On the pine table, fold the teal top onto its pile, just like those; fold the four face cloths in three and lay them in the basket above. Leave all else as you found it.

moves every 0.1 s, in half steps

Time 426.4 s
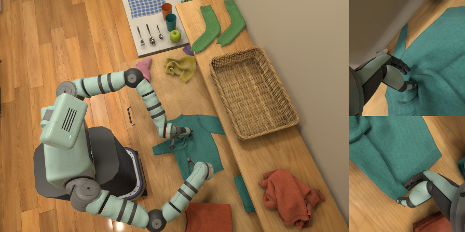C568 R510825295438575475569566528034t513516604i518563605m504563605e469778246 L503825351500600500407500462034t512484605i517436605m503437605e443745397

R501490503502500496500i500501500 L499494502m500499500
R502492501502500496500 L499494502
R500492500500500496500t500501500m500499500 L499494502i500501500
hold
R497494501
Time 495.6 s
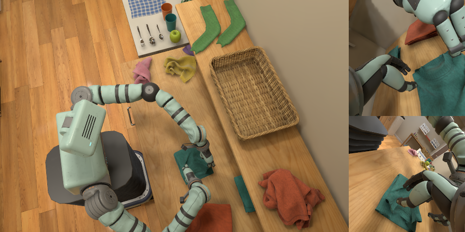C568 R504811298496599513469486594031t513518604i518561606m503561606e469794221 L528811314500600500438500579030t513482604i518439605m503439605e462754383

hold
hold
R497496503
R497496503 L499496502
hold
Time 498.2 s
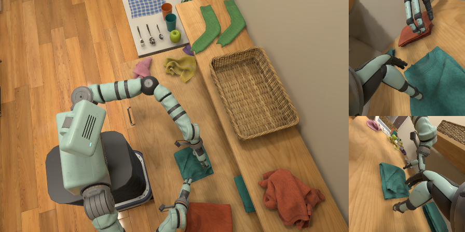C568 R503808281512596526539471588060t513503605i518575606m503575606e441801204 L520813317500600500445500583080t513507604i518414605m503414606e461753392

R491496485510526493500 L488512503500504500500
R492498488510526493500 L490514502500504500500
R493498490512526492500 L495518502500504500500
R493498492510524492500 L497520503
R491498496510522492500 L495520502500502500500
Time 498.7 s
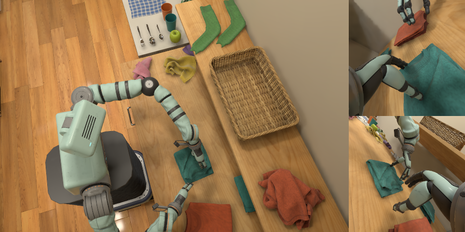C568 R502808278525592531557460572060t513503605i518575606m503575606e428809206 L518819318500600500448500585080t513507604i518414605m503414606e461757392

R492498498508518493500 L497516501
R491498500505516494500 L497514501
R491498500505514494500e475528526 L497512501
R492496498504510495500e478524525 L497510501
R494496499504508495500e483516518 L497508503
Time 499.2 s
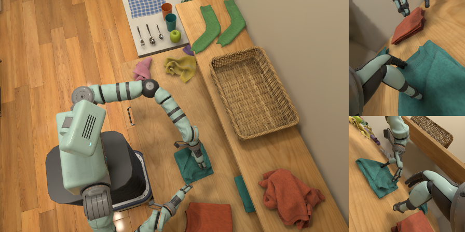C568 R500808277535588533564452560060t513503605i518575606m503575606e419816212 L518823318500600500448500585080t513507604i518414605m503414606e461760392

R495498502503508497500 L497508503
R495498502501506498500 L497506501
R497496501
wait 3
Lt500499500
hold
hold
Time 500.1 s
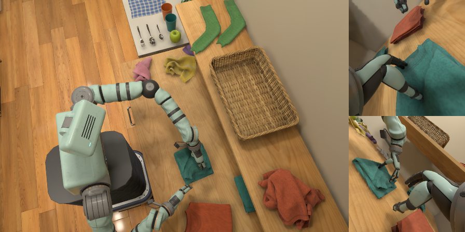C568 R500808277538587532565450557060t513503605i518575606m503575606e417818214 L518825318500600501448499585080t513507604i518414605m503414606e461761391

L498498499
hold
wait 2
Lt500498501
hold
hold
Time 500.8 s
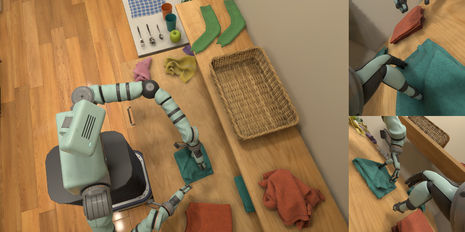C568 R500808277538587532565450557060t513503605i518575606m503575606e417818214 L518825318500600501448499585080t513507604i518414605m503414606e461761391

Lt500498500
Lt500498500
hold
hold
L497500501
L497502501
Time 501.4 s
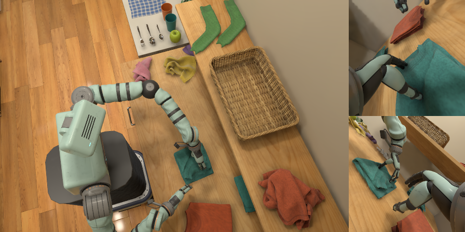C568 R500808277538587532565450557060t513503605i518575606m503575606e417818214 L518825318500600501448499585080t513507604i518414605m503414606e461761391

L497504501t500498500
L497504501t501497500
Lt501496500
hold
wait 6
B499500500
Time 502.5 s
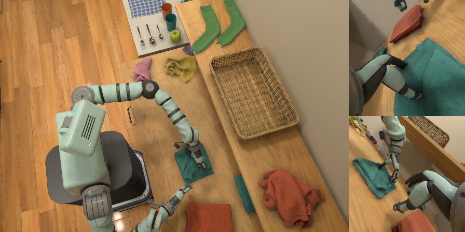C568 R500808277538587532565450557060t513503605i518575606m503575606e417818214 L518826318500600501448499585077t513504604i518414605m503414606e461762391

B498500500
B497500500
B497500500
B497500500
B497500500
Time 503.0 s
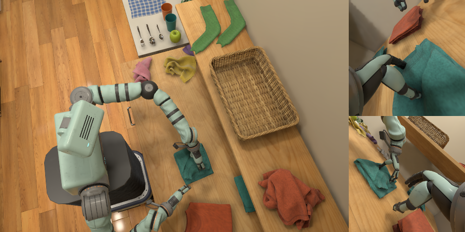C568 R498808277538587532565450557060t513503605i518575606m503575606e415818213 L517826317500600501448499586077t512504604i518414605m503414606e460762390

B496500500
B495500500
B495500500
Lt503499501 B496500500
B495500500
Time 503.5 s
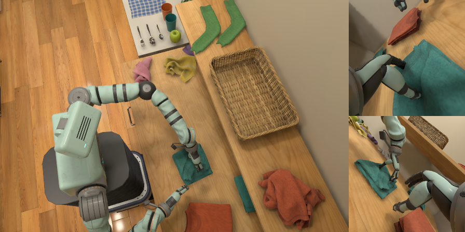C568 R496808276538587532565450557060t513503605i518575606m503575606e413818212 L514826316500600501448499586076t512503604i518414605m503414606e457762390

B495500500
Lt503499500 B495500500
B495500500
Lt503499500 B495500500
Lt503499500 B495500500
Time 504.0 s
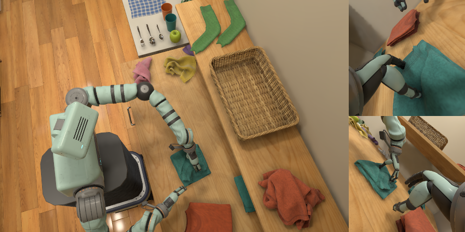C568 R493808275538587532565450557060t513503605i518575606m503575606e410818212 L512826316500600501448499586076t513503604i518414605m503414606e455762389

B494500500
Lt503500500 B494500500
B495500501
Lt503500500 B496500501
R499498502 B496500500
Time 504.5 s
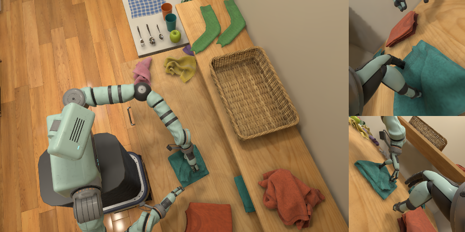C568 R491808275538587533565450557060t513503605i518575606m503575606e408818211 L509826315500600501448499585076t514503604i518414605m503414606e452762388

B496500500
B496500500
B496500500
B496500500
B497500500
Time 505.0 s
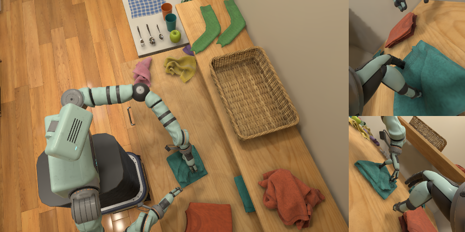C568 R488808274538587532565450557060t513503605i518575606m503575606e406818210 L507826314500600501448499585076t514503604i518414605m503414606e450762388

B498500500
Lt501500500 B498500500
hold
hold
hold
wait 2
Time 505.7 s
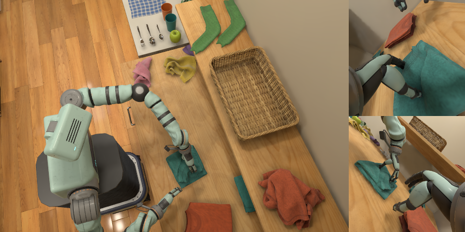C568 R488808274538587532565450557060t513503605i518575606m503575606e405818210 L506826314500600501448499585076t513503604i518414605m503414606e449762387

L497496501500500500500
L497494501t501499501i500501500m500501500
L497484501499502497500t501504499i500497499m500496500
L499468502500502496500
L501462503503502495500t501503499
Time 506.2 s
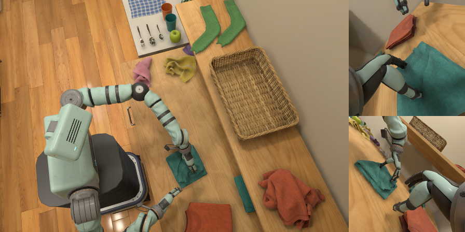C568 R488808274538587532565450557060t513503605i518575606m503575606e405818210 L507823314501600501449499586080t514505603i518412605m503412606e449760388

L503462503503504495500t500503500
L508470506503506493500t499503501
L518480508503508493500t498504500
L532486512504508491500
L544488518505508489500
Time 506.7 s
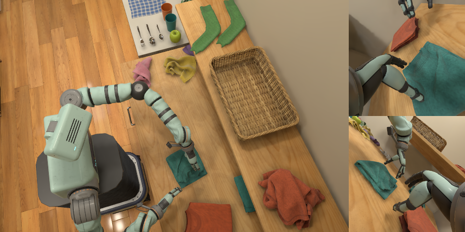C568 R488808274538587532565450557060t513503605i518575606m503575606e405818210 L510817316507600504453500589080t513510603i518411604m503411606e449758387

L549492518505506489500
L547498517505506489500
L542506515505504489500
L537516515504502491500
L526522514502502492500
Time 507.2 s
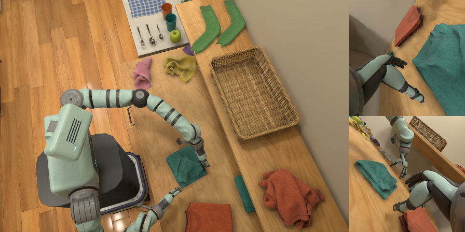C568 R488808274538587532565450557060t513503605i518575606m503575606e405818210 L525818321517598508458499591080t513511603i518411604m503411606e450764379

L516524509
L508522506
L501520503
L499518502
L497520501
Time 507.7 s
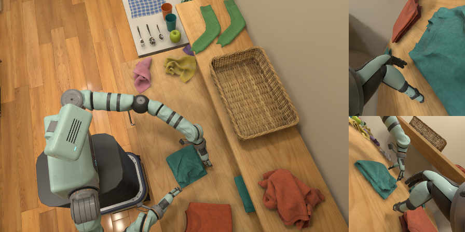C568 R488808274538587532565450557060t513503605i518575606m503575606e405818210 L528825322519598508459500591080t513511603i518411604m503411606e449769375

L497518501
L497514501
L497508503
hold
hold
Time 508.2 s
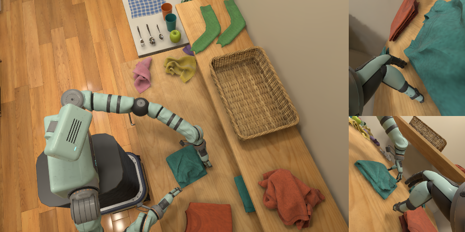C568 R488808274538587532565450557060t513503605i518575606m503575606e405818210 L528829322519598508459500591080t513511603i518411604m503411606e449771373

hold
L496496500
hold
hold
L495494502
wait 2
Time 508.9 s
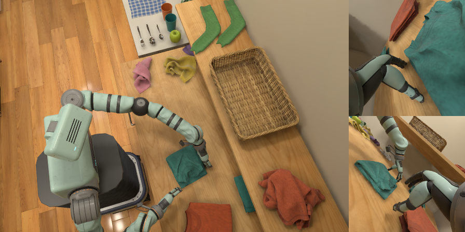C568 R488808274538587532565450557060t513503605i518575606m503575606e405818210 L528829322519598508459500591080t513511603i518411604m503411606e449771373

hold
L489498499
L482498496500502500500
L479498497
L481498498500502500500e501494512
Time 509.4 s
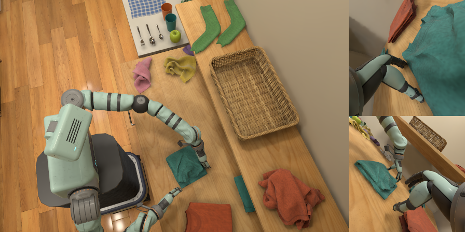C568 R488808274538587532565450557060t513503605i518575606m503575606e405818210 L525829321519598508460500592080t513511603i518411604m503411606e449771376

L487500499
hold
hold
hold
hold
hold
L497496503
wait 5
B499500500
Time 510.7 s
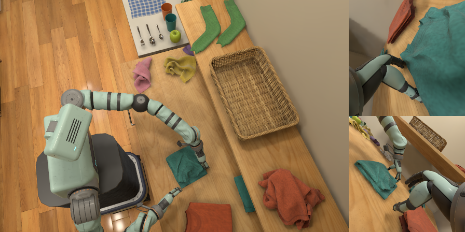C568 R488808274538587532565450557060t513503605i518575606m503575606e405818210 L525829321519598508460500592080t513511603i518411604m503411606e449770377

hold
B498500500
hold
B498500500
B497500500
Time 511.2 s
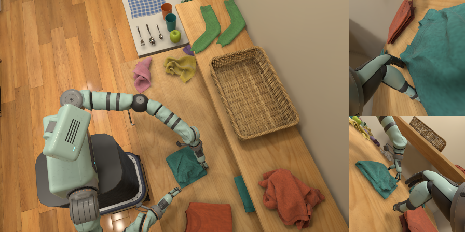C568 R487808274538587532565450557060t513503605i518575606m503575606e404818210 L524829321519598508460500592080t513511603i518411604m503411606e448770377

B496500500
B496500500
B496500500
B496500500
B496500500
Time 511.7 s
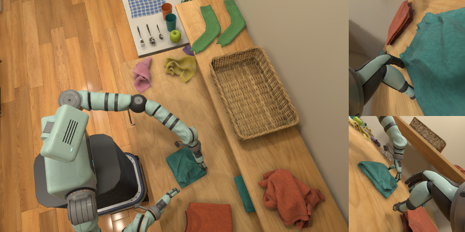C568 R485808273538587532565450557060t513503605i518575606m503575606e402818209 L522829320519598508460500592080t512511603i518411604m503411606e446770376

B496500500
B495500500
B495500500
Li500499500 B495500500
B495500500
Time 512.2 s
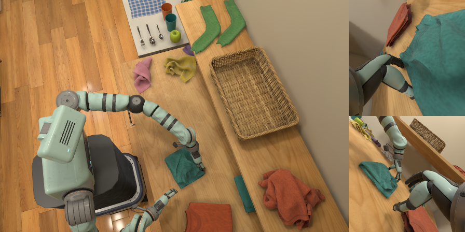C568 R482808272538587532565450557060t513503605i518575606m503575606e399818209 L519829319519598508460500592080t512511603i518411604m503411606e443770376

B494500500
B494500500
B495500500
B495500500
B495500500
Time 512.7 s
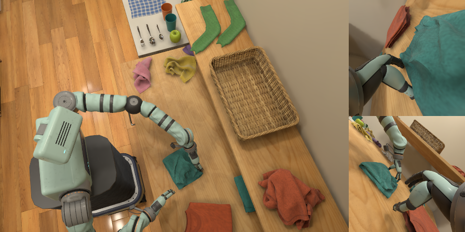C568 R480808272538587532565450557060t513503605i518575606m503575606e397818208 L517829319519598508460500592080t512510603i518412605m503411606e440770375

B495500500
B495500500
B495500500
B495500500
B496500500
